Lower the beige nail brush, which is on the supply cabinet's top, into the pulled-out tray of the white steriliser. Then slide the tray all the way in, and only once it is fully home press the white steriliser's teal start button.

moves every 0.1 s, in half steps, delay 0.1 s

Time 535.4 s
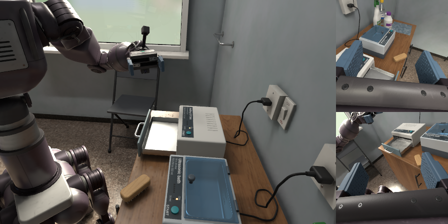C531 R420549309569507572571518431094e317591292 L484548408526507404403506475094e410572505

hold
R500494500e496490494 L500494500
R498478502e490466488 L498480502e502490502
R498458502498500498500e484440486 L498462502498500498500e506482502
R498446502e484426486 L498448502e510474502
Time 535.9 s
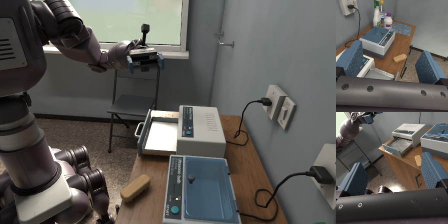C531 R420547309568507573571518431094e316588290 L484547408526507404403505475094e410571505

R500442500e486424486 L500440502e516466504
R502448498e488430490 L502446500e516464504
R500456496e490438496 L502454498e510466502
R500462498e490444500 L500460498e506468500
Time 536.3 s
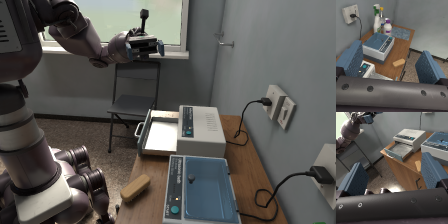C531 R420535309568507573571516432094e314573288 L484534409526506404403506475094e413565506

R500462500500500502500e490444498 L500458498e506466498
R502462498e490442496 L502458498502500502500e504466498
R500468498e488444498 L502466500e498466494
R500480498e488456500 L500480500e492476492
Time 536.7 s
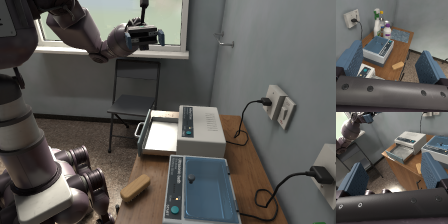C531 R420527309568507573571517432094e312561287 L484526408526507404403506475094e414558506

R500494498502502500500e490476498 Le492492494
R500502500e494494498
Re500500498
hold
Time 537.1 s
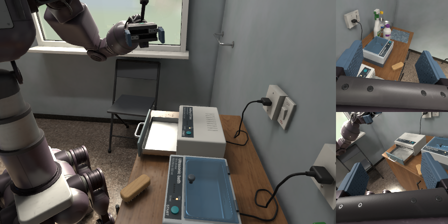C531 R420526309569507572571518431094e310556287 L484525408526507404403505475094e413556504

hold
L508516486512500494464
L518536470526502488500
L526556452542506482500
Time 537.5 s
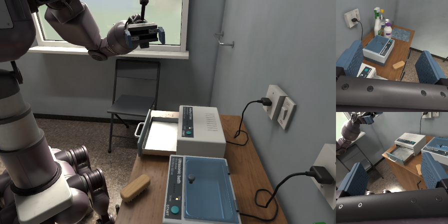C531 R420525309569507572571517431094e310556287 L485525407526509404403507475094e415555505

L528566442550510480500
L525572436554512478500
L519574436554514478500
L513576438554516478500e604484463
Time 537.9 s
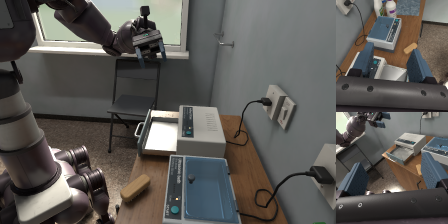C531 R420525309569507572571517431094e310556287 L490538397522536409404526487060e434549506

L509574438554520480500
L503574436552522482500
L501574438552524484500
L495574440552526486500
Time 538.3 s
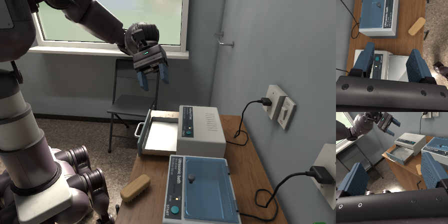C531 R420525309569507572570517431094e310556287 L491556382517567428410540516058e455545497

L490572440552530488500
L486572442550532492500
L484574444548532494500e565506397
L478574444542530496500e545520394
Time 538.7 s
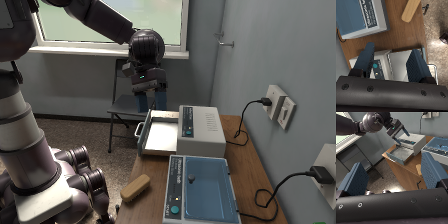C531 R420525309569507572570517431094e310556287 L489571370510587452420536548058e474543480

L475576440536526498500
L473580436522516500500
L471586432
L467588434
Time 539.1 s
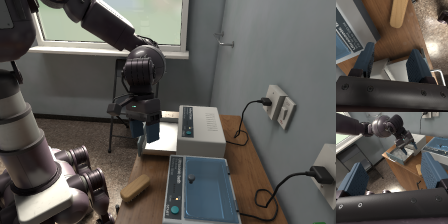C531 R420525309569507572571517431094e310556287 L484587358505595471429524566058e480548459

L467584438
L472566452
L480546468e476530470
L490522484
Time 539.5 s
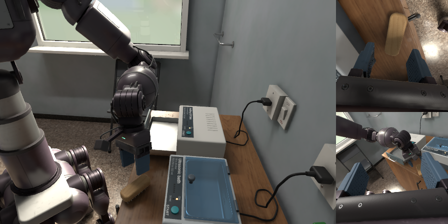C531 R420525309569507572571517431094e310556287 L478602347505595470429524566058e476557447

hold
hold
hold
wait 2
L498520500
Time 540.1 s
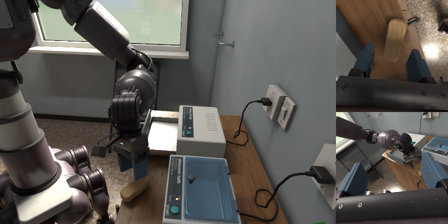C531 R420525309569507572571517431094e310556287 L477604345505595470429525566058e474559445

L498540500500502500500
L500560496
L508562492
L508556492
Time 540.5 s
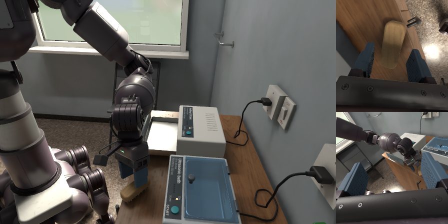C531 R420525309569507572571517431094e310556287 L477612345505595470429525566058e472561445

L508538494
L506518498
L502506498
hold
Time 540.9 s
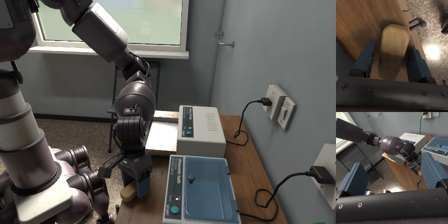C531 R420525309569507572571517431094e310556287 L478619344505595470429525566058e470562443

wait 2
L500500500500500500460
L500500500500500500460
L500500500500500500460
hold
L500500500500500500460
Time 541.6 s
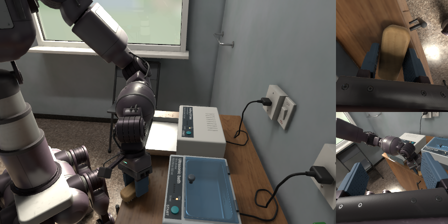C531 R420525309569507572571517431094e310556287 L478619344505595470429525566038e470562443

L500500500500500500490
L498488500500500500490
L496468500500500500490
L498442508500494500500
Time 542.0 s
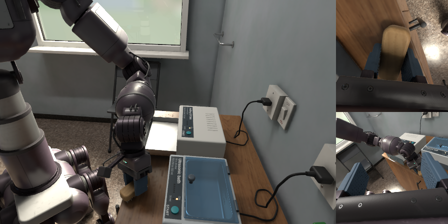C531 R420525309569507572571517431094e310556287 L478618344505595470429525566037e471562443

L502420520500484500500e510488522
L514418542500474500500e506486540
L525434568500472500500e503482562
L537458592500470500500e499476584
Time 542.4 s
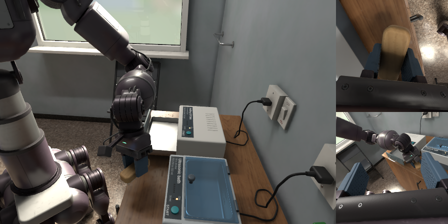C531 R420525309569507572571517431094e310556287 L480603349509595471422525557037e472560447

L541478604500470500500e491476594
L539490608500470500500
L537494610500470500500
L533496610500470500500
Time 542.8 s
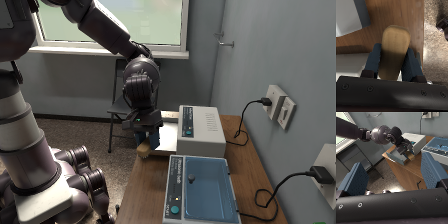C531 R420525309569507572571517431094e310556287 L487599367514595473413525542037e471555465

L531498612500470500500
L527502610500470500500
L527506608500472500500e459468582
L523510590500476500500
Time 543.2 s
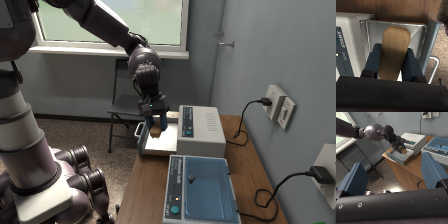C531 R420525309569507572571517431094e310556287 L494598392519595477405524520037e466547484

L519514568502482500500
L512512538502488498500
L506506516
hold
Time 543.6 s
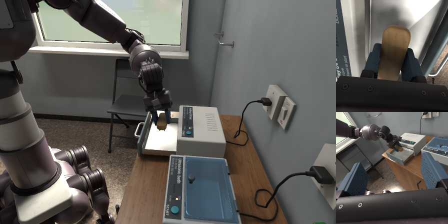C531 R420525309569507572571517431094e310556287 L497600404523595480404525509037e460544494

hold
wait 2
L498522502
L498542506
L498556508
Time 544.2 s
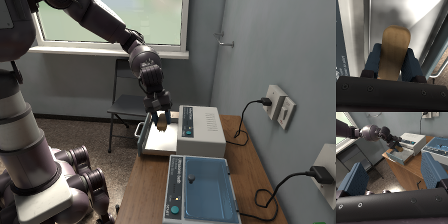C531 R420525309569507572571517431094e310556287 L497603405523595480404525510037e459544494

L500550508
L498542506500502500500
L500530502
L500516500
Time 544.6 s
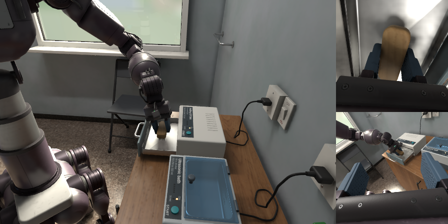C531 R420525309569507572571517431094e310556287 L496612406523595479404525510037e456547493

hold
hold
hold
L500502500500500500515
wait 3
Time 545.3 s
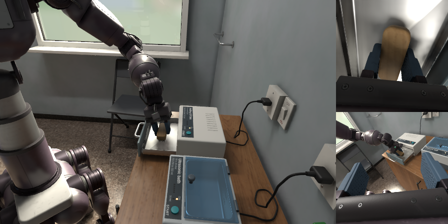C531 R420525309569507572571517431094e310556287 L496614406523595480404525511039e456548493

hold
hold
L500488500
L500470500
L498448502500500502500
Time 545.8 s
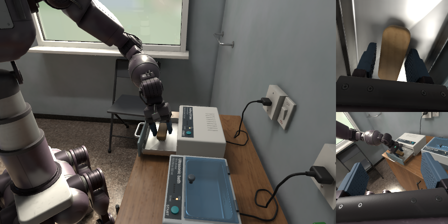C531 R420525309569507572571517431094e310556287 L496613406523595480404525510052e456548493

L492430500504500502500
L476430500508502502500
L452444500510502504500
L428468501510504504500e492500506
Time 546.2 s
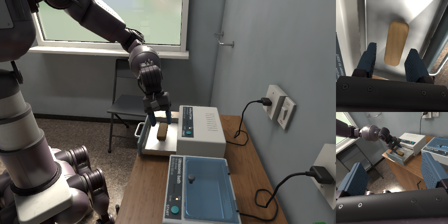C531 R420525309569507572571517431094e310556287 L495601406522596482404524511052e460542495

L410488501512504504500
L414502499510502504500
L434504499508502504500
L460504500
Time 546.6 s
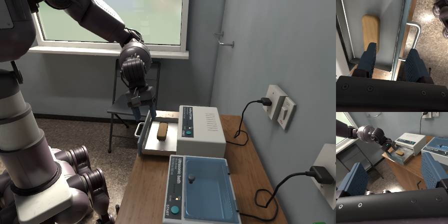C531 R420525309569507572571517431094e310556287 L481597406519597488403521515052e457544496

hold
L496500500
hold
hold
L480506502502500500460
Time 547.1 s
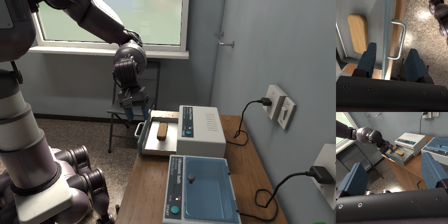C531 R420525309569507572571517431094e310556287 L474597406517598490403519516052e456545496

L460512502502500500460
L438528503500500500460
L436544505
L454566504500500500460
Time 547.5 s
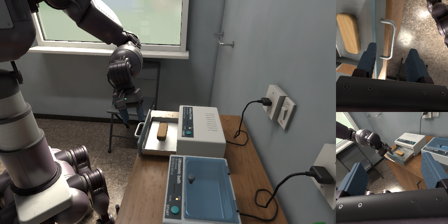C531 R420525309569507572571517431094e310556287 L469598406518598491403519516052e453547496

L486576500500500500465
L518564498
L540540496
L552516496
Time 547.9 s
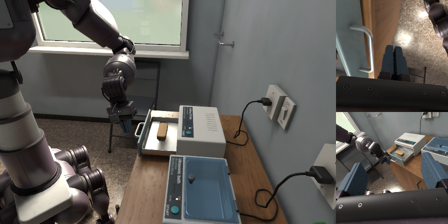C531 R420525309569507572571517431094e310556287 L462613407518598490403519516000e448552496

L558504494498500498500
L568498493498500496500
L578496491496500492500
L584496491496502492500
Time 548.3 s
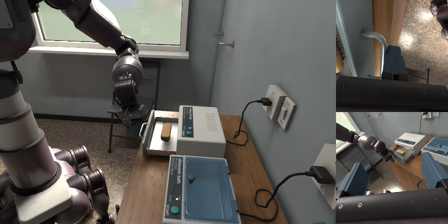C531 R420525309569507572571517431094e310556287 L474615406519598490403520516000e452551493

L582498493494502492500e524492488
L580498493496500492500e520496486
L570498493496500492500
L552496494
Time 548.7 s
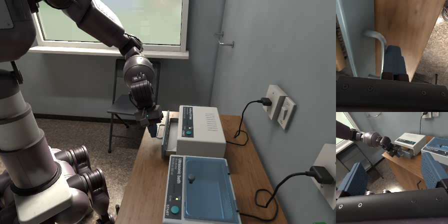C531 R420525309569507572571517431094e310556287 L490615404524596486405526516000e458549491

L534498496
L524498498
L520500498
L514500500
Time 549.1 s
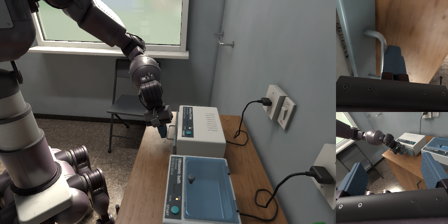C531 R420525309569507572571517431094e310556287 L499615403526596486405528516000e461548489

hold
hold
hold
hold
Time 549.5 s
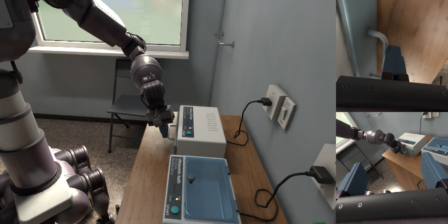C531 R420525309569507572571517431094e310556287 L500615403526596486405528516000e462548488

R502500500
L500492498
L492474500
L490444498
L496416494500500498500
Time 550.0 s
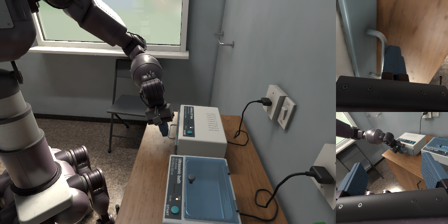C531 R420525309569507572571517431094e310556287 L499612403526596486405528516000e462547489

L512402484
L528404474500500498500
L544420458500498498500
L556444440500498498500
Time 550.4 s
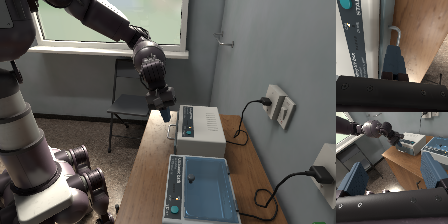C531 R420525309569507572571517431094e310556287 L502593399527595486406529516000e468540490

L565472429e545516424
L567490425500500498500e539524418
L559506432500500498500
L544522448
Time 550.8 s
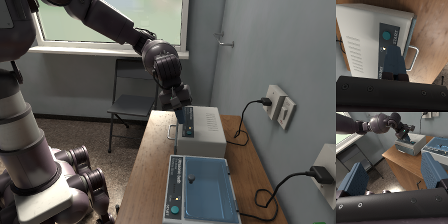C531 R420525309569507572571517431094e310556287 L515588385528595486406530515000e477542476

L526532468500498498500
L512534488
L502528498
L500522502
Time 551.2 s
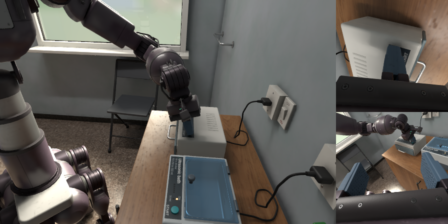C531 R420525309569507572571517431094e310556287 L520594380529595486406531514000e479545467

L500516500
hold
L500498500
L500482500
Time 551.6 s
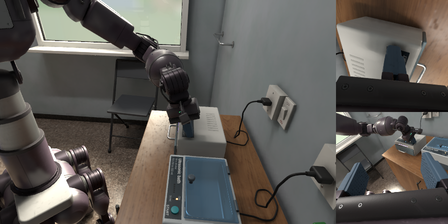C531 R420525309569507572571517431094e310556287 L520596380530595487406532514000e478546467

L500464500
L500452500
L500458500
hold
